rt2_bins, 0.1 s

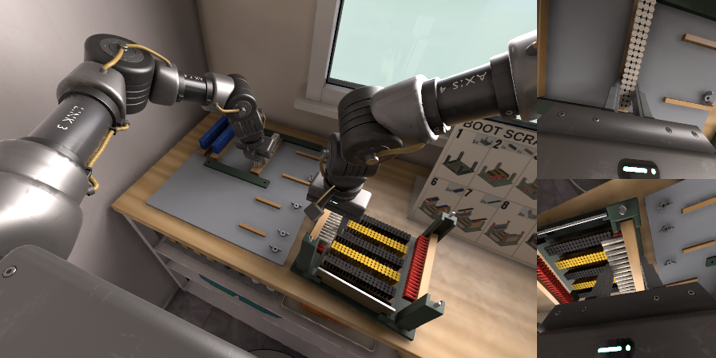R 453 18 134, 0 -1 -100, 16 99 0, 45. L 666 280 42, 34 -2 -94, -6 -100 0, 20. Base. Camera 123 30 630, 61 25 -76, 38 -93 0

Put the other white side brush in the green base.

0 127 128 125 128 128 128 173 128 128 128 128 128 128 254 128 128 128
